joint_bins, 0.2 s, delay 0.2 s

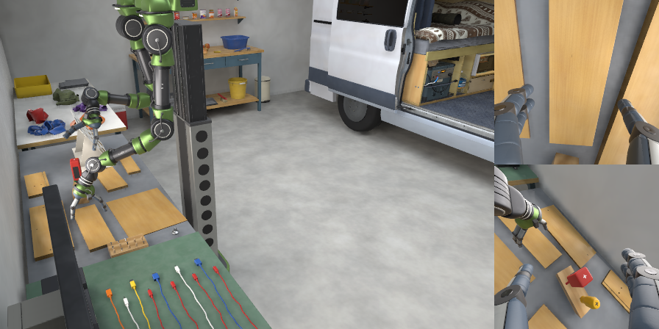R joints -1 -21 126 40 -99 26, 418 -101 329, 64 34 -69, 72 -59 38, 126, tips 0 -75 146, 12 74 147, -12 74 147. L joints -18 -3 72 -25 -34 -141, 461 127 66, 0 0 -100, 100 7 0, 125, tips 0 71 146, 12 -71 147, -12 -71 147. Torso joints 840. Base. Camera 558 1842 1045, -43 -79 -43, -88 48 -1

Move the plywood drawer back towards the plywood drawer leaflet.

128 128 128 128 128 128 255 128 128 128 128 128 128 128 128 128 128 131 117 123 135 134 253 128 128 128 128 128 128 128 128 128 128 128 128 128
